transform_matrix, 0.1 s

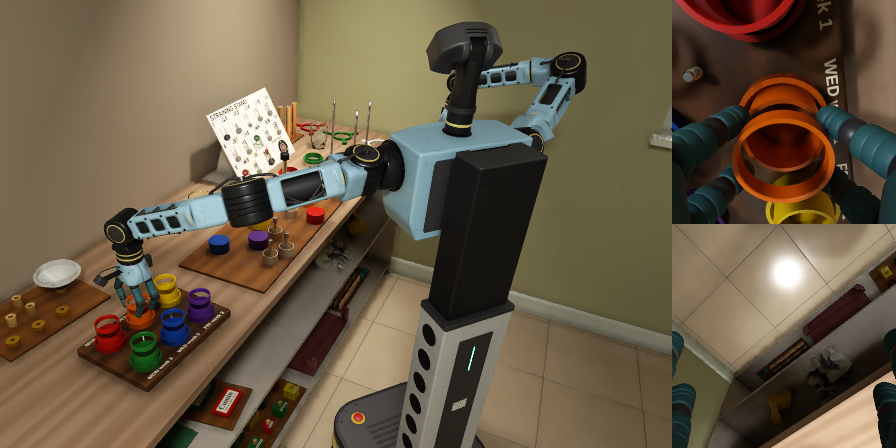R 394 -263 284, 0 0 -100, 0 100 0, 112, tips 19 -66 131, 19 66 131, -19 66 131, -19 -66 131. L 220 744 76, -1 0 -100, 91 42 0, 37, tips 19 26 131, 19 -27 131, -19 -26 131, -19 26 131. Base. Camera -860 782 927, 76 -40 -51, -43 -90 6
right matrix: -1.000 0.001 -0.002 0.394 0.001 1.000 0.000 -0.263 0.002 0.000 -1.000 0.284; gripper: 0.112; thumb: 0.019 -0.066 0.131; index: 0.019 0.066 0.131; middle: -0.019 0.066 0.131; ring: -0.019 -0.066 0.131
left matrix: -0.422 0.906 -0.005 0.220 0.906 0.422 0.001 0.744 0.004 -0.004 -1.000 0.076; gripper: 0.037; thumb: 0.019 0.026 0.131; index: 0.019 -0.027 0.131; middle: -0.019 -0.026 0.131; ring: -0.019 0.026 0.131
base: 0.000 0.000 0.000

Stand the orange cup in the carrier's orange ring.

right matrix: -1.000 0.001 -0.001 0.394 0.001 1.000 0.001 -0.263 0.001 0.001 -1.000 0.284
left matrix: -0.423 0.906 -0.005 0.219 0.906 0.423 0.002 0.743 0.004 -0.004 -1.000 0.075; gripper: 0.022; thumb: 0.019 0.018 0.129; index: 0.019 -0.012 0.127; middle: -0.019 -0.012 0.127; ring: -0.019 0.012 0.127
